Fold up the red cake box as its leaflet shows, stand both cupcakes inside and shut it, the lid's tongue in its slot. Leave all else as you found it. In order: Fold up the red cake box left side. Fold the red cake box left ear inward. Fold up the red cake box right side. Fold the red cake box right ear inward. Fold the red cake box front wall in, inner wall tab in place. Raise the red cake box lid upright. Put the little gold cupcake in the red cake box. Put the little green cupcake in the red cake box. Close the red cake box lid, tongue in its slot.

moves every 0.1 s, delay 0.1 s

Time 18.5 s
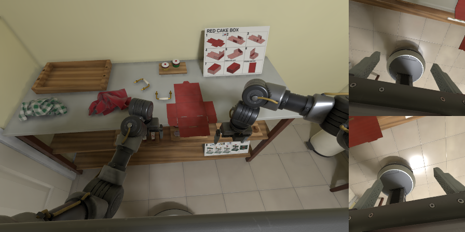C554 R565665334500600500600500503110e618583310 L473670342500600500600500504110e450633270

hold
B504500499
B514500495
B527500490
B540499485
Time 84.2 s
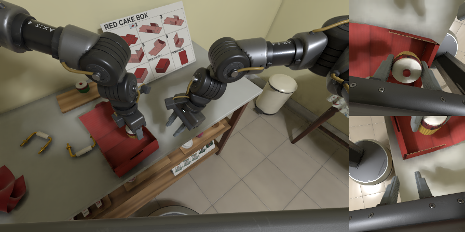C554 R501621323455589489443481580034e592546329 L470623321499600500565500424055e416527322

L500499499500500500497e498501500
L501499499500500500497e499500500
L501500500500500500497
L499501500500500500497
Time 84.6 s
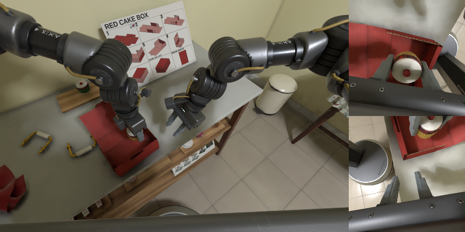C554 R501621323455589489443481580034e592546329 L470625321500600500565500424055e416528323

L499499500500500500497
L500499500500500500497
L501499500500500500497
L501500500500500500497
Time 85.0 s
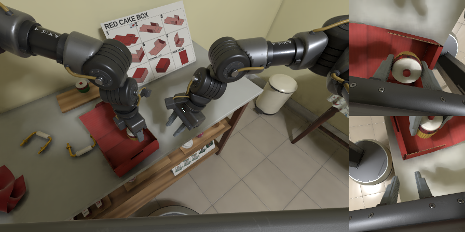C554 R501621323455589489443481580034e593546329 L470625321500600500565500424055e416528322

L500500500
L499502500
L498513499500501500497
L498526499500501500497
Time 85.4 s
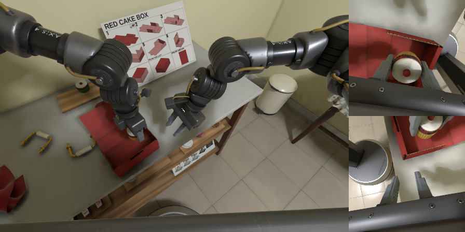C554 R501621323455589489443481580034e593546329 L470626321500600500565500424055e416529322

L499533499500500500497
L500531500500500500497
L500523500
L500515500
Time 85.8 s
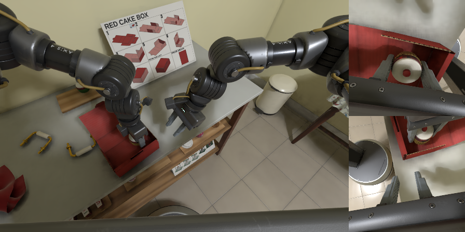C554 R501621323455589489443481580034e593546329 L469638321500600500564500424055e417539324

L500508500
L500505499
L500503500
L500501500
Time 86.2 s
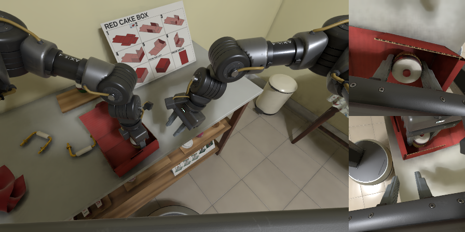C554 R501620323455589489443481580034e593546329 L469641321500600500564500423055e417541324

hold
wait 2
L500500500500500500521
hold
hold
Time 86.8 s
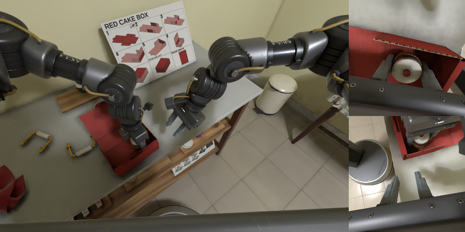C554 R501621323455589489443481580034e593546329 L469642321500600500564500423055e417542324

hold
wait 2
L500499500
L500495500
L500487500
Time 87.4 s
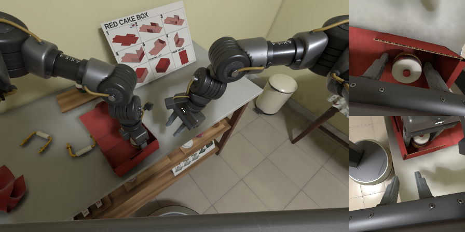C554 R501621323455589489443481580034e593546329 L469641321500600500564500423076e417541324

L500467500e496470497
L500447499e495454493
L499435500e492446488
L496436502500499500500e488452485
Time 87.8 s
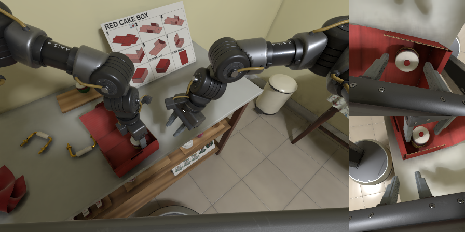C554 R501621323455589489443481580034e593546329 L469630321500600500564500424076e416532323

L485447514501496499500e478461482
L471462528502492499500
L460480539502489499500
L454493544503488498500
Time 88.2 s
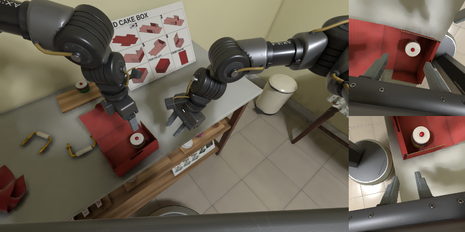C554 R501621323455589489443481580034e592546329 L462607329501600503570501428076e403515315

L452499546503487498500
L452500547504487498500
L452500547504487499500e478505489
L453500546504487499500e484505492
